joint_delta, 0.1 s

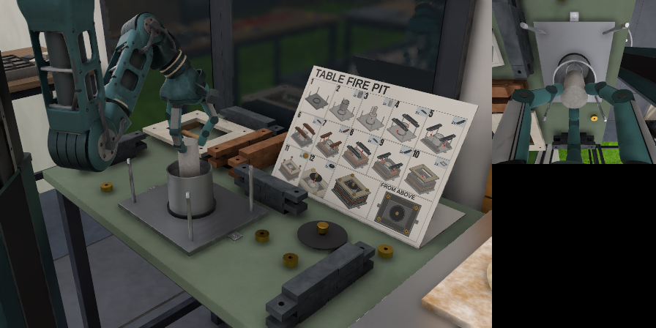R joints -71 -7 134 -34 -102 -136, 222 225 174, 0 0 -100, -98 -20 0, 39, tips 0 -28 152, 24 14 152, -24 14 152. Torso joints 833. Base. Camera 332 -779 603, 1 90 -44, 100 -2 -2

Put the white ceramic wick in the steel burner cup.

R501476464507554537485t500510496i487492494m513492494 B500500500
